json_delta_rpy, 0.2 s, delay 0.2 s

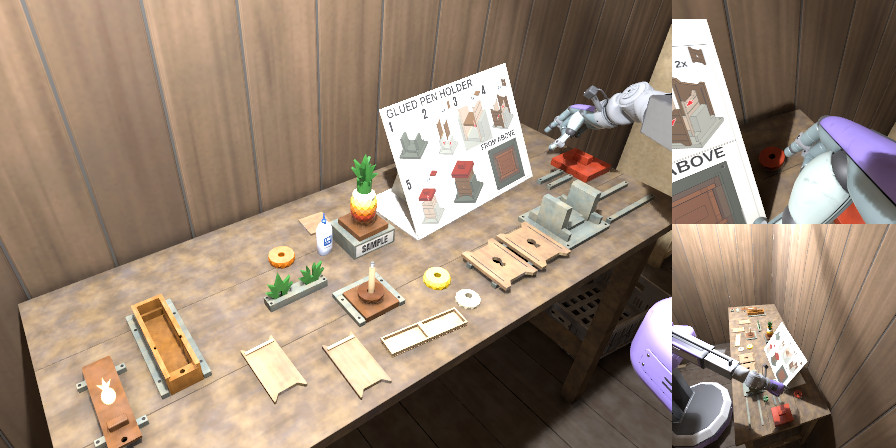R 771 -149 120, 27 53 -80, 89 -46 -1, 46, tips 15 3 122, 16 92 122, 6 36 86, -8 31 78, -18 32 70. Base. Camera -182 705 756, 75 -23 -62, -29 -96 -1

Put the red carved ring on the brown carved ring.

{"arm": {"position": {"x": 32.3, "y": -14.8, "z": -19.1}, "rotation": {"roll": 0.2, "pitch": -0.3, "yaw": 1.5}}}
